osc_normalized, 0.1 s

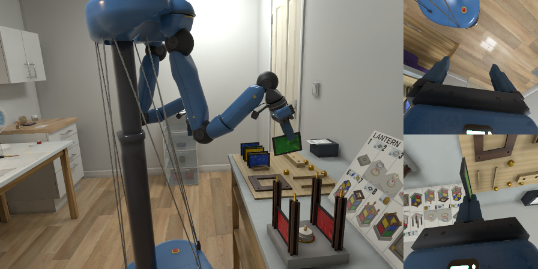R 409 -481 247, 39 -11 -91, 29 96 1, 5. L 271 244 110, 0 0 -100, 0 100 0, 94. Base. Camera -248 -1283 512, 34 91 -24, 93 -36 -5

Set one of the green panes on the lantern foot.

[-0.033, -0.145, 0.030, -0.007, -0.026, 0.004, 1.00, 0.000, 0.000, 0.000, 0.000, 0.000, 0.000, -1.00, 0.000, 0.000, 0.000]
